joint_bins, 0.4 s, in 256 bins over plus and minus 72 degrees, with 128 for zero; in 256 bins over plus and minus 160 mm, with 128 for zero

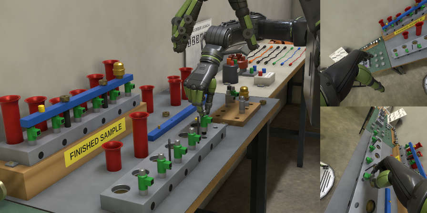R joints 85 51 -86 128 80 -56 14, 370 -71 122, -1 1 -100, 42 91 0, 2, tips 16 35 124, 16 60 125, 7 44 64, -10 42 58, -22 41 52. L joints 123 85 -58 118 103 -114 35, 282 383 396, 0 0 -100, -100 0 0, 96, tips 15 12 123, 21 -106 124, 4 -106 125, -13 -107 122, -28 -104 102. Torso joints 415. Base. Camera 197 1100 519, 24 -92 -30, -97 -24 -4

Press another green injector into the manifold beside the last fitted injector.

128 129 128 129 128 128 128 0 128 128 128 128 128 128 128 128 128 128 128 128 128 128 128 128 128 128 128 128 128 128 255 128 128 128 128 128 128 128 128 128 128 128 128 128 128 128 128 128 128 128
